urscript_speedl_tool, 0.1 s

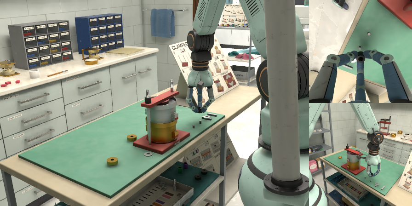R 152 427 1172, 0 100 1, -81 -1 59, 14, tips 0 -14 146, 13 8 147, -13 8 146. Base. Camera 499, -1 32 95, 100 4 0

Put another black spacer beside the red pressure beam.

speedl(in_tool([0.089, 0.024, -0.237, 0.00, 0.00, 0.00]), a=5)
rq_move(255)
set_thumb([0.000, 0.000, 0.000])
set_index([0.000, 0.000, 0.000])
set_middle([0.000, 0.000, 0.000])
set_base([0.000, 0.000, 0.00])
